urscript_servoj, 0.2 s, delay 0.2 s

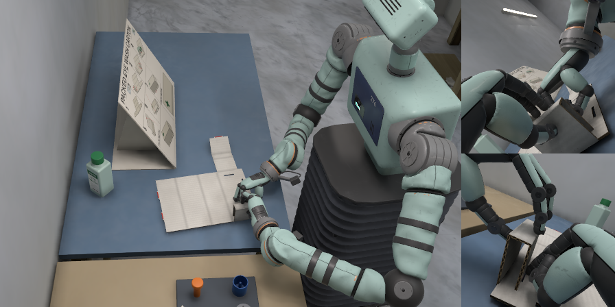R joints 22 8 -50 109 -3 -69 91, 433 79 17, 31 49 -82, 94 -4 33, 0, tips 18 37 67, 14 40 105, 5 37 63. L joints 25 52 -34 105 137 -44 -67, 431 106 62, 15 -64 -75, -17 73 -66, 19, tips 13 -24 104, 18 -56 106, 3 -55 105. Torso joints 228. Base. Camera 729 948 1147, -19 -68 -71, -98 20 7
servoj([0.3753, 0.1460, -0.8705, 1.9082, -0.0565, -1.2063, 1.5960]) # right
rq_move(255) # right
set_thumb([0.018, 0.037, 0.067]) # right
set_index([0.014, 0.040, 0.105]) # right
set_middle([0.005, 0.037, 0.063]) # right
servoj([0.4357, 0.9089, -0.5880, 1.8409, 2.3884, -0.7715, -1.1681]) # left
rq_move(194) # left
set_thumb([0.013, -0.024, 0.104]) # left
set_index([0.018, -0.056, 0.106]) # left
set_middle([0.003, -0.055, 0.105]) # left
set_torso([0.228])
set_base([0.000, 0.000, 0.0000])

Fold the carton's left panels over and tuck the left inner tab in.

servoj([0.3758, 0.1428, -0.8729, 1.9033, -0.0574, -1.2033, 1.5969]) # right
set_thumb([0.019, 0.038, 0.068]) # right
set_index([0.014, 0.037, 0.104]) # right
set_middle([0.005, 0.037, 0.062]) # right
servoj([0.4535, 0.9248, -0.6212, 1.8400, 2.4223, -0.7435, -1.2057]) # left
rq_move(244) # left
set_thumb([0.014, -0.031, 0.103]) # left
set_middle([0.003, -0.056, 0.105]) # left
